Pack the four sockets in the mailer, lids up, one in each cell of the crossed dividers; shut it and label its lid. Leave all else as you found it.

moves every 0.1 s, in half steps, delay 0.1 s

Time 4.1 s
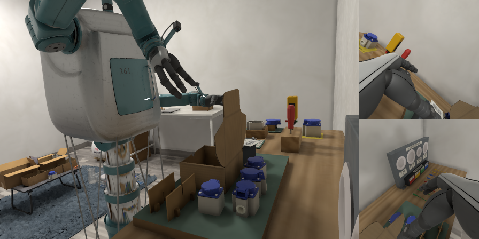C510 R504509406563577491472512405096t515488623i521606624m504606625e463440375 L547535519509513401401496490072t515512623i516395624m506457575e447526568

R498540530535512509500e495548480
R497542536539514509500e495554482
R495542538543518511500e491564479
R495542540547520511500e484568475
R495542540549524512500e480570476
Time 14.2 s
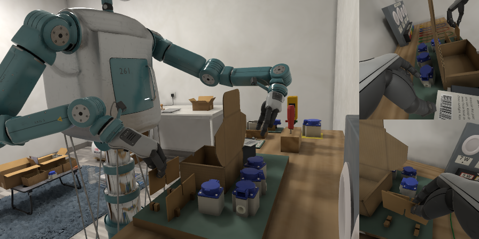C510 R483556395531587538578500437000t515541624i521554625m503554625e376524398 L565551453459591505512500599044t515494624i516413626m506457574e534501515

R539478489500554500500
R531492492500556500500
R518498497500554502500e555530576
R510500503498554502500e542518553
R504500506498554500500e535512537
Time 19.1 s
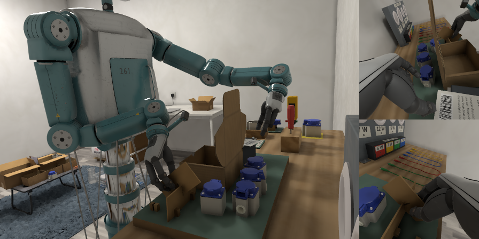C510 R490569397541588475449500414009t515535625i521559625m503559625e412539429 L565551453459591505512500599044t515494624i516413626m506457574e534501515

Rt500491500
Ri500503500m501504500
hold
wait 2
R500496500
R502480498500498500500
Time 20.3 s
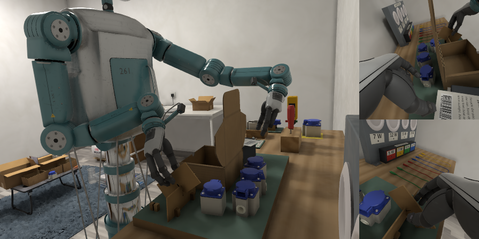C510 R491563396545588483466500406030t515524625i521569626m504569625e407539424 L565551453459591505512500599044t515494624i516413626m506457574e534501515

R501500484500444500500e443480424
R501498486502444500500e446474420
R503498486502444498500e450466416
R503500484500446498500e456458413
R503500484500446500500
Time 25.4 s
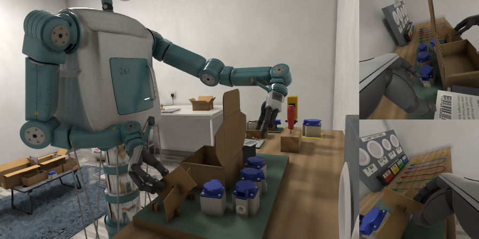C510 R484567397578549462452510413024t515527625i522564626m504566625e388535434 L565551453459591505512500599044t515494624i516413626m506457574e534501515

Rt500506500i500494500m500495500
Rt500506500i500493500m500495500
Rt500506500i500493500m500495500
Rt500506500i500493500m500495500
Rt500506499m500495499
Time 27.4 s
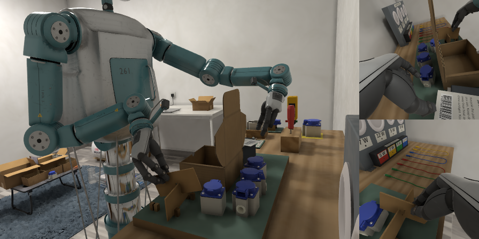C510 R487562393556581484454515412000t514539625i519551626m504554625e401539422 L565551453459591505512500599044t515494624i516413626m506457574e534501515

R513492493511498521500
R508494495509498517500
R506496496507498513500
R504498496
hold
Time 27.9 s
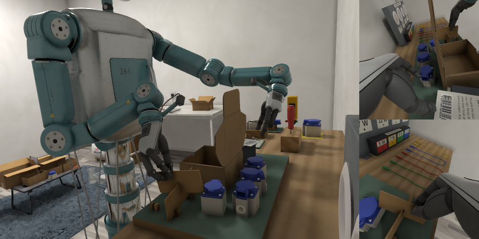C510 R489560392541591494454515413000t514539625i519551626m504554625e413539420 L565551453459591505512500599044t515494624i516413626m506457574e534501515

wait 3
R500502500
hold
R500502498
hold
hold
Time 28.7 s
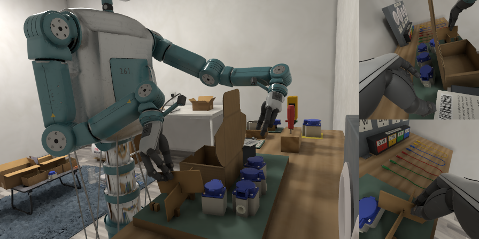C510 R489560392541591494454515413000t514539625i519551626m504554625e414539420 L565551453459591505512500599044t515494624i516413626m506457574e534501515

Rt505520492i500486494m501494496
R502500502500502502500
R500498502500508502500
R500498502500514502500
R500498500498518504500
R500498500498518506500
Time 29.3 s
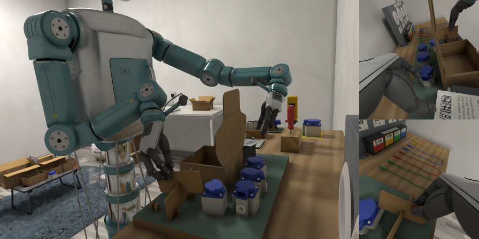C510 R489560392539592492449514415000t513539624i517551625m505554624e416539421 L565551453459591505512500599044t515494624i516413626m506457574e534501515

R500500500500516506500e524498522
R500502498500512504500
R500504500502508506500e515498519
R500504500
hold
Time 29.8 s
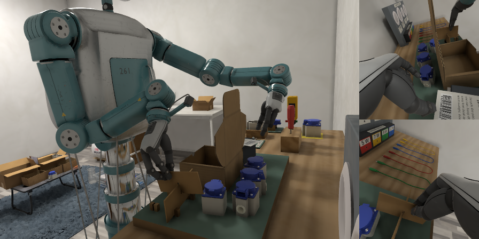C510 R489560392534593487438511423000t513539624i517551625m505554624e421539426 L565551453459591505512500599044t515494624i516413626m506457574e534501515

hold
R496504500496500496500
R492504501493500489500
R492504503493500487500
R492504503495500488500
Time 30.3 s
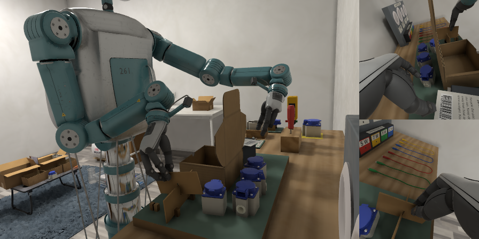C510 R488561392536592484438511422000t513539624i517551625m505554624e419539427 L565551453459591505512500599044t515494624i516413626m506457574e534501515

R496502502496500494500
R500500498500500500500
R504498496504500506500
R506496494507500513500
R508498495507500515500
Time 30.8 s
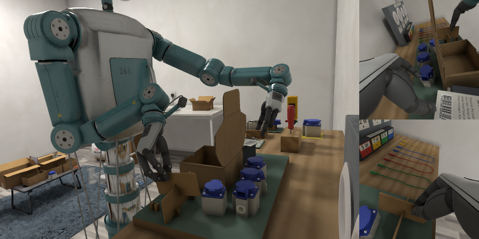C510 R488561392540590483438512422000t513539624i517551625m505554624e416539428 L565551453459591505512500599044t515494624i516413626m506457574e534501515

R508498497507500513500
Rt506520492i502485494m499495498
hold
hold
hold
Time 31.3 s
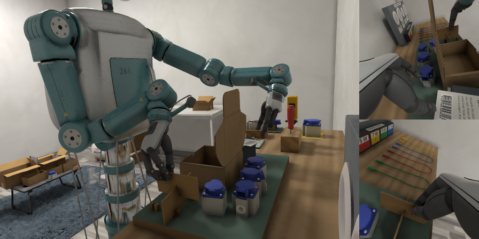C510 R489560391532594487437511423000t513539624i517551625m504554624e422539427 L565551453459591505512500599044t515494624i516413626m506457574e534501515

Ri503484494m501497499
R502502502494498502500
R504504506488496503500
R503506508486494505500
R503506508488494505500
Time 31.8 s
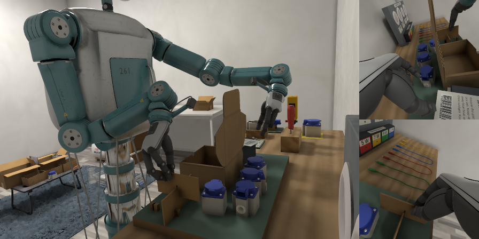C510 R489561392531594483438507421000t513538625i517550625m504553624e422539427 L565551453459591505512500599044t515494624i516413626m506457574e534501515

R502508504492496503500
R502510502
R502512502
R500512502e500500494
R500512500498502502500
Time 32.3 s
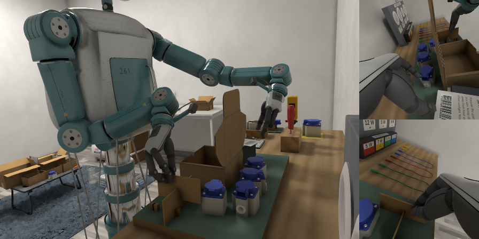C510 R490563393529593478441500419000t513538625i517550625m504553624e421539427 L565551453459591505512500599044t515494624i516413626m506457574e534501515

R500510500
R500510500
R500512500
R500512500
R500512500
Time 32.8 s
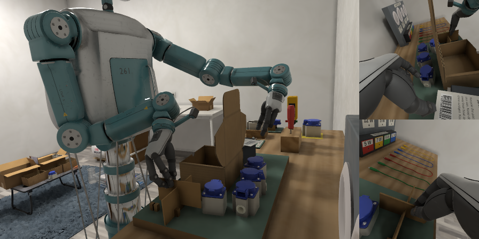C510 R490566393528593477440499420000t513538625i517550625m504553624e421539426 L565551453459591505512500599044t515494624i516413626m506457574e534501515

R500512500
R500512500
R500510502
R502508502
R502506500
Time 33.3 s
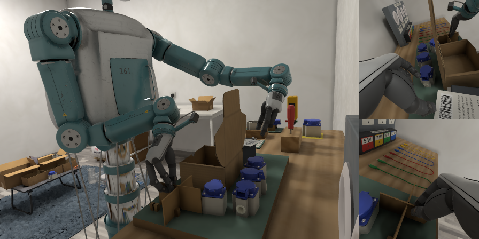C510 R490570393528593477440499420000t513538625i517550625m504553624e420539427 L565551453459591505512500599044t515494624i516413626m506457574e534501515

hold
hold
Rt504513495i502490496m500498499
Rt501502500i501499500m500499500
Rt500499500i499501500m500501500
Rt500499500i499501500m500502500
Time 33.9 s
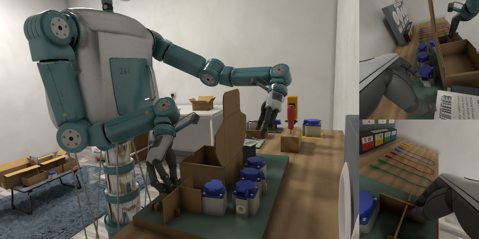C510 R490570393529593477440499420000t513538625i518550625m504553624e420539427 L565551453459591505512500599044t515494624i516413626m506457574e534501515

Rt500498500i499502500m500503500
Rt500498500i499505501m500503500
Rt501494500i499514501m500508501
Rt503488499i501522499m500513501
Ri502520499
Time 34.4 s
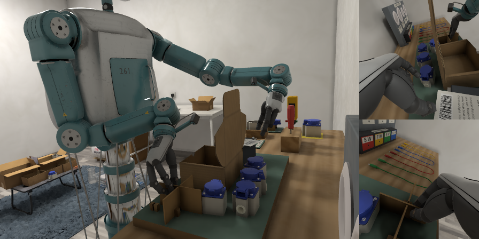C510 R490570393528593477440499420007t513533625i517553626m504558625e420539427 L565551453459591505512500599044t515494624i515413626m506457574e534501515

Rt502494499i502511499
Ri503502500
Rm500501500
R500490500500498500500
R498470500500494500500
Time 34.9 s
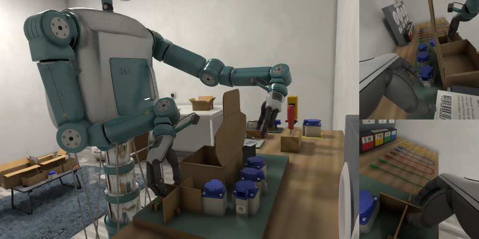C510 R490570393528593477440499420030t515524624i520570625m504569625e420539427 L565551453459591505512500599044t515494624i516413626m506457574e534501515

R498462496500486498500
R501472490500468496500
R501486488502452496500e445500454
R499496488502444496500e434496443
R499498486500442494500e428490439
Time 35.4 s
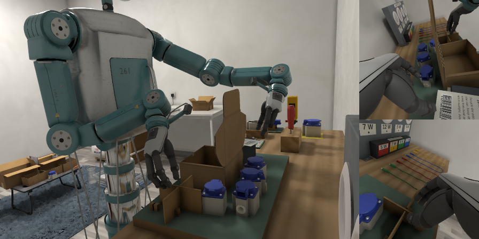C510 R490563392535593485460500408030t515524624i521569625m504569625e413539421 L565551453459591505512500599044t515494624i516413626m506457574e534501515

R499500486500442494500e429484433
R501500486502442494500e433476429
R501500486502442494500e437466423
R501498486502442494500
R501498484502442494500
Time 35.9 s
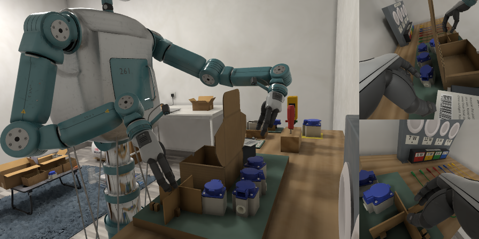C510 R491563389541591508514502401030t515524624i521569625m504569625e395534402 L565551453459591505512500599044t515494624i516413626m506457574e534501515

R503500484502442494500
R503500484502442494500
R503500484502442494500
R503500486502444494500
R503500488502452496500
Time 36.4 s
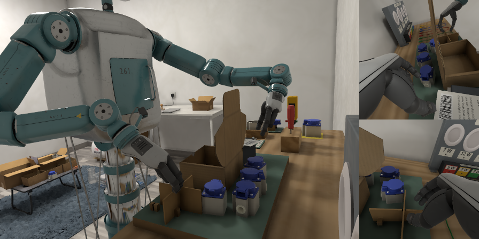C510 R491563386535589531564501423030t515524624i521569625m504569625e386518380 L565551453459591505512500599044t515494624i516413626m506457574e534501515

R503498490502464496500
R503498492502476496500
hold
hold
hold
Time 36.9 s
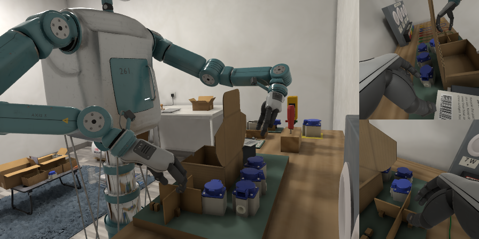C510 R491563384527587541584500446030t515524624i521569625m504569625e387506368 L565551453459591505512500599044t515494624i516413626m506457574e534501515

hold
hold
R500516500t500503501i501497501m500495500
R502530502t500504501
R502536502t500504500i500496500m500495500
R502532502t500506500i500493500m500495500
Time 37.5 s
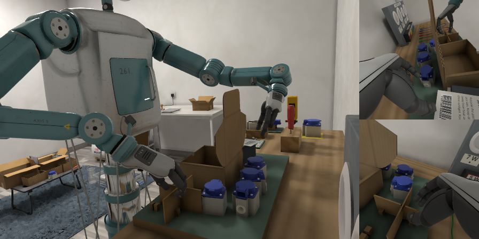C510 R492567385527587541584500445025t516527625i521567626m504565625e387508370 L565551453459591505512500599044t515494624i516413626m506457574e534501515

R500520502t500506500m500495500
Ri500494500m500495500
Rt500505500i500493500m500494500
Rt499505500i500494500m500495500
Rt499506500i500493500m500494500
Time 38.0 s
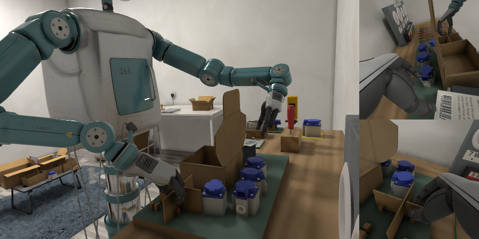C510 R492570385527587541584500445009t516534625i521558626m504558626e388510371 L565551453459591505512500599044t515494624i516413626m506457574e534501515

Rt500506500i500493500m500494500
Rt500506500
Rt500504499i500496499m500498499
Rt501511496i499493497m500497497
R500498500t502518492i499489495m501494496
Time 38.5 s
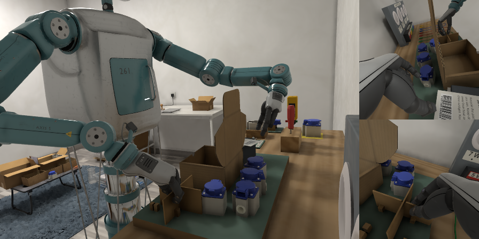C510 R492570385527587541584500445000t515538625i521552626m504554626e388510371 L565551453459591505512500599044t515494624i516413626m506457574e534501515

R500480500t502519491i499488494
R498458500t502519492i499487495m501493497e497474480
R490440501i498488495e490460475
R479430507t502519493
R466432526500504500500m500492496
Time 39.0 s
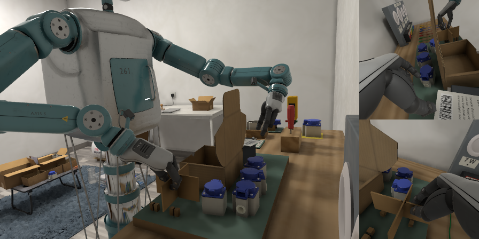C510 R490560385527587541584500445000t515539624i523551626m505553625e387505368 L565551453459591505512500599044t515494624i516413626m506457574e534501515

R464442548500506500500
R501456564
R547466572
R571476575500498502500
R573484577500496502500
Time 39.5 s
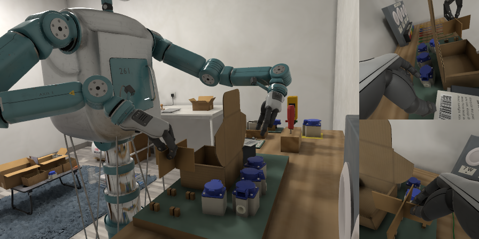C510 R492547400528587540582500443000t515539624i522551625m505553625e386508370 L565551453459591505512500599044t515494624i516413626m506457574e534501515

R568494579500494500500
R568502581
R573504575e592548553
R573504565e589534549
R561506550
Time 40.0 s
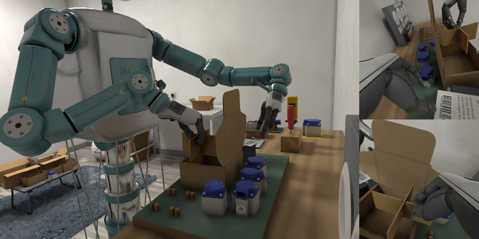C510 R511546421526587541584500445000t515539624i522551625m505553625e412526383 L565551453459591505512500599044t515494624i516413626m506457574e534501515

R541506537
R521504520500498498500
hold
R500500500
hold
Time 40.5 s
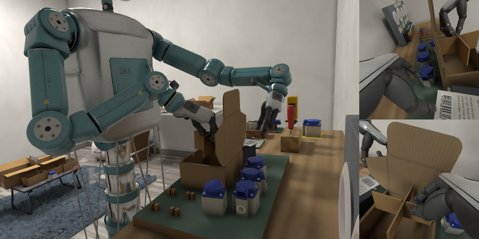C510 R519547428527587541584500446000t515539624i522551625m505553625e423530390 L565551453459591505512500599044t515494624i516413626m506457574e534501515

R500502500500502500500
R500516500498506496500
R498536502496510494500
R498558502
R500572502
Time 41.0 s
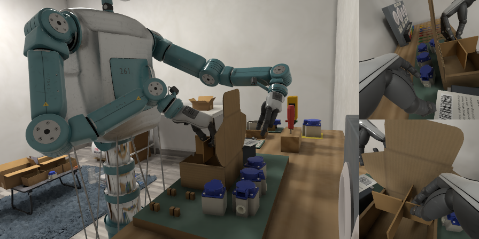C510 R519553428531587538581497442000t515539624i522551625m505553625e420531393 L565551453459591505512500599044t515494624i516413626m506457574e534501515

R500568500e483506509
R500556500t503519493e487504507
R500544500e491504507
R500530500e494502506
R498516500e496502504
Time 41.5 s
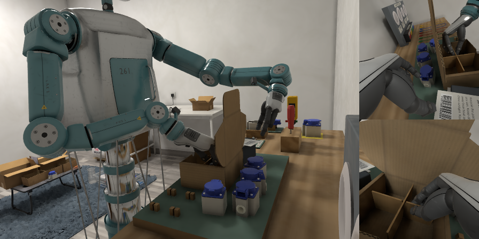C510 R519568428531587538581497442000t515539624i522551626m505553625e416533396 L565551453459591505512500599044t515494624i516413626m506457574e534501515

Re498500502
hold
hold
hold
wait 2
R502498498
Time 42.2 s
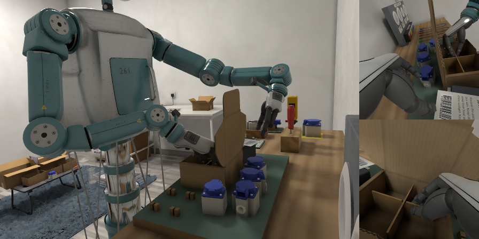C510 R519570428531587538581497442000t515539624i522551626m505553625e415533396 L565551453459591505512500599044t515494624i516413626m506457574e534501515

hold
hold
hold
Rt502510497i499494498m500496499
Rt500501500i500499500m500499500
Rt500499500i500501500m500501500
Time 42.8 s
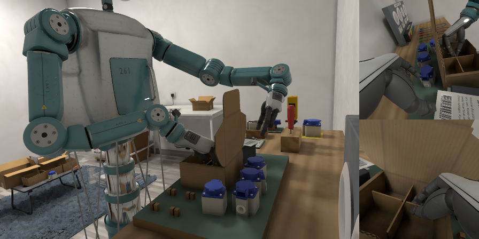C510 R519569428531587538581497442000t515539624i522551626m505553625e416533396 L565551453459591505512500599044t515494624i516413626m506457574e534501515

Rt500499500i500501500m500502500
Rt500498499i500502499m500503499
Rt500498499i500503499m500503499
Rt500491500i500511500m500508500
Rt500492500m500508500
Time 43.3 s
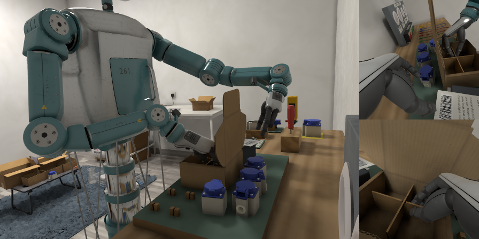C510 R519569428531587538581497442004t515536624i522554625m505556625e416533396 L565551453459591505512500599044t515494624i516413626m506457574e534501515

Rt500495500i499508500
hold
hold
hold
Rm499501500
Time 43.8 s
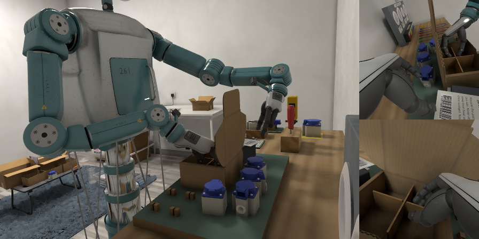C510 R519569428531587538581497442020t515529624i521564625m504564625e416533396 L565551453459591505512500599044t515494624i516413626m506457574e534501515

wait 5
R500496500
R500490500
R500476500500502500500
R498454498
R487446481500506500500
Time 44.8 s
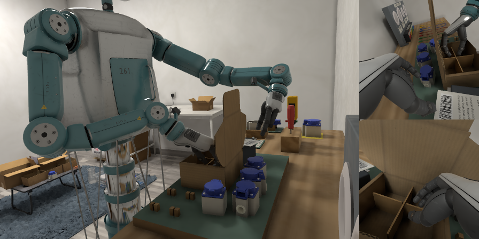C510 R519567428531587538581497441020t515529624i521564625m504565625e416533396 L565551453459591505512500599044t515494624i516413626m506457574e534501515

R467452452498516500500e472490474
R455468427498526500500e454488473
R452486414498530500500e445488478
R462496409498530502500e455488481
R477498404498532504500e475488482
